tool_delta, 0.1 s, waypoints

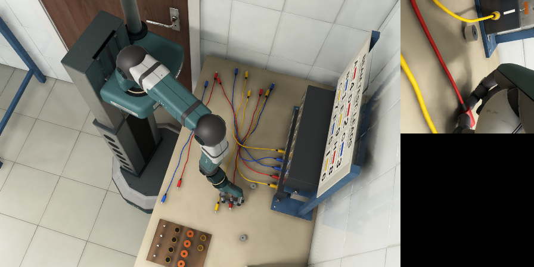R 122 1600 329, -8 85 -52, 99 0 -16, 2, tips 18 34 106, 18 58 107, 7 43 71. Base. Camera 2420, 0 93 38, 100 1 0

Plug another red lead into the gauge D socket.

R500499500501500501498t501514493i503486492m500500497 B500500500
